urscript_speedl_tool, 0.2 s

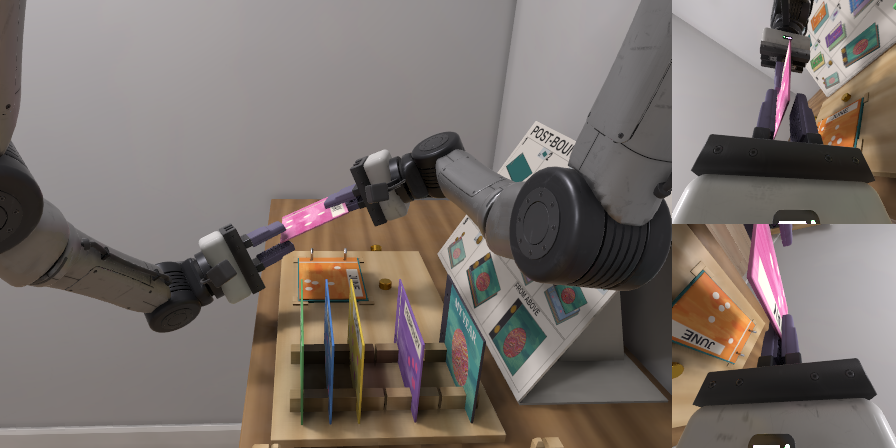R 9 290 796, -88 44 20, -43 -90 9, 2. L -71 320 723, 85 -37 37, 43 90 -10, 20. Base. Camera 452, 1 38 93, 100 -3 0

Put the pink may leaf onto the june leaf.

speedl(in_tool([0.000, 0.000, 0.000, 0.00, 0.00, 0.00]), a=5) # right
rq_move(255) # right
speedl(in_tool([0.001, -0.003, 0.013, 0.00, 0.00, 0.00]), a=5) # left
rq_move(255) # left
set_base([0.000, 0.000, 0.00])
